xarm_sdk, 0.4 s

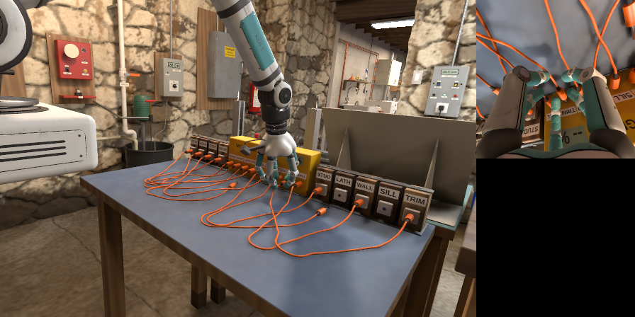R 680 -80 817, 22 0 -98, 95 21 22, 43, tips 0 -29 147, 28 -9 146, 17 24 147, -17 23 147, -28 -9 147. Base. Camera 4 -519 1074, 72 65 -24, 68 -74 6
arm.set_servo_cartesian([679.6, -79.9, 816.9, 167.5, 2.7, 102.0])
arm.set_gripper_position(229)
arm.move_thumb(0.0, -29.5, 146.7)
arm.move_index(28.0, -8.8, 146.4)
arm.move_middle(17.1, 23.9, 146.7)
arm.move_ring(-17.0, 23.5, 146.7)
arm.move_little(-28.0, -9.1, 146.7)
base.move(0.0, 0.0, 0.0)

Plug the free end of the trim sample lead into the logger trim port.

arm.set_servo_cartesian([677.4, -79.1, 814.0, 166.8, 2.0, 99.5])
arm.set_gripper_position(209)
arm.move_thumb(0.0, -26.6, 146.4)
arm.move_index(25.3, -7.9, 146.5)
arm.move_middle(15.3, 21.1, 146.8)
arm.move_ring(-15.1, 20.7, 146.7)
arm.move_little(-25.2, -8.3, 146.7)
base.move(0.1, 0.0, 0.0)
